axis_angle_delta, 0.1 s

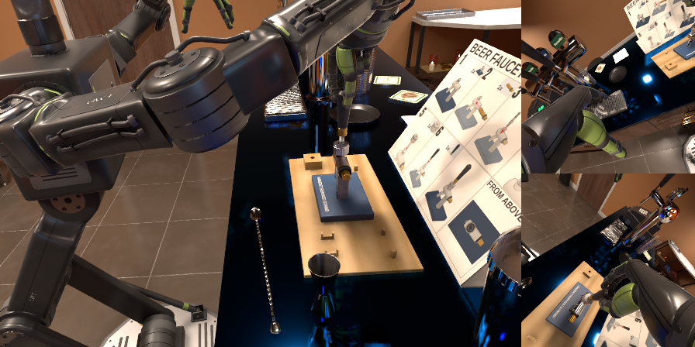R 544 -159 1174, 0 -1 -100, 1 100 -1, 17, tips 14 28 124, 24 59 125, 6 62 125, -10 43 56, -22 41 51. L 322 262 1250, 0 0 -100, -100 0 0, 96, tips 15 12 123, 21 -106 124, 4 -106 125, -13 -107 122, -28 -104 102. Base. Camera 329 -750 1406, 8 85 -53, 99 -14 -8

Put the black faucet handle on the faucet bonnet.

right position: -0.1 0.0 -0.2; rotation: 0.01 -0.01 -1.00 28.0; gripper: 0.2; thumb: 0.1 1.5 -0.4; index: -0.2 -0.7 -0.3; middle: 0.0 -0.9 -0.4; ring: -0.1 0.0 0.0; little: 0.1 -0.1 0.1
left position: 0.0 -0.1 0.1; middle: 0.0 0.0 0.0
base: 0.0 0.0 0.0
